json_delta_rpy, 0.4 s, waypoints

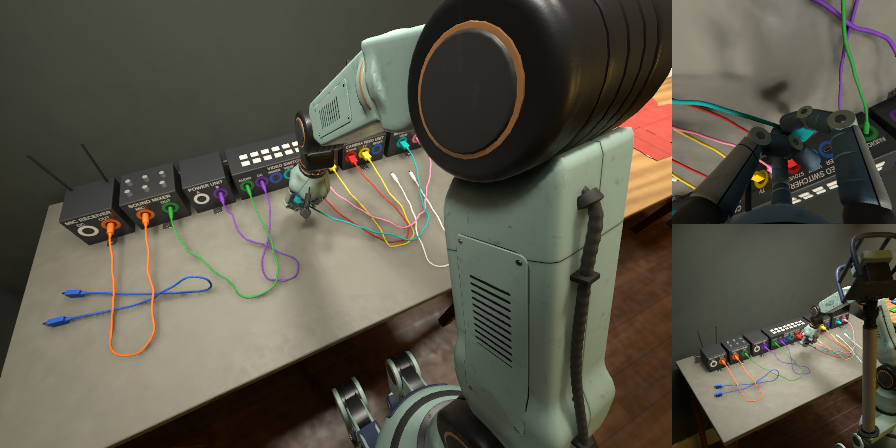R 499 66 72, 23 12 -97, 81 52 26, 14, tips 0 28 103, 8 -1 130, -8 -2 129. Base. Camera 48 180 589, 56 -25 -79, -41 -91 0

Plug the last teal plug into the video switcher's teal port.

{"arm": {"position": {"x": 57.1, "y": -5.7, "z": -9.8}, "rotation": {"roll": -0.8, "pitch": -1.8, "yaw": -27.3}, "grip": 0.08, "thumb": {"thumb_x": 0.0, "thumb_y": -0.2, "thumb_z": -0.5}, "index": {"index_x": -14.0, "index_y": -2.0, "index_z": -9.5}, "middle": {"middle_x": 14.0, "middle_y": 0.2, "middle_z": -9.9}}, "base": {"forward": 0.0, "left": -0.1, "turn_left": 0.0}}
